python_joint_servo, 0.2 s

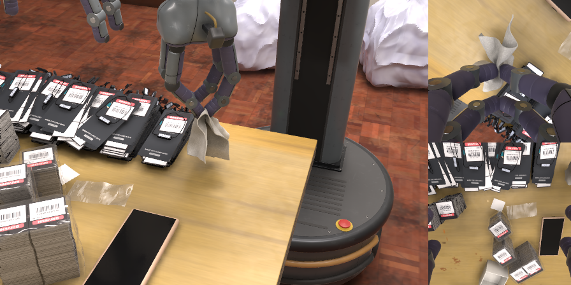R joints 109 51 -97 89 102 -98 -51, 694 -300 260, 0 0 -100, 0 100 0, 151, tips 22 -87 176, 22 87 176, -22 87 176, -22 -87 176. L joints 95 10 -96 65 -84 88 0, 639 -101 129, 0 1 -100, 58 -81 0, 0, tips 21 7 176, 22 -10 176, -22 -5 176, -22 7 175. Torso joints 521. Camera 1292 136 547, -77 -25 -58, -31 95 0
right.servo_j([1.904, 0.882, -1.688, 1.559, 1.780, -1.715, -0.891])
right.gripper.move(0.151)
right.move_thumb(0.022, -0.087, 0.176)
right.move_index(0.022, 0.087, 0.176)
right.move_middle(-0.022, 0.087, 0.176)
right.move_ring(-0.022, -0.087, 0.176)
left.servo_j([1.658, 0.174, -1.671, 1.131, -1.463, 1.533, 0.004])
left.gripper.move(0.000)
left.move_thumb(0.021, 0.007, 0.176)
left.move_index(0.022, -0.010, 0.176)
left.move_middle(-0.022, -0.005, 0.176)
left.move_ring(-0.022, 0.007, 0.175)
torso.move(0.521)

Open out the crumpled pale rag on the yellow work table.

right.servo_j([1.904, 0.882, -1.688, 1.558, 1.781, -1.715, -0.892])
left.servo_j([1.654, 0.145, -1.676, 1.072, -1.458, 1.532, 0.223])
left.move_thumb(0.022, -0.026, 0.156)
left.move_index(0.022, 0.035, 0.145)
left.move_middle(-0.022, 0.038, 0.144)
left.move_ring(-0.022, -0.037, 0.144)
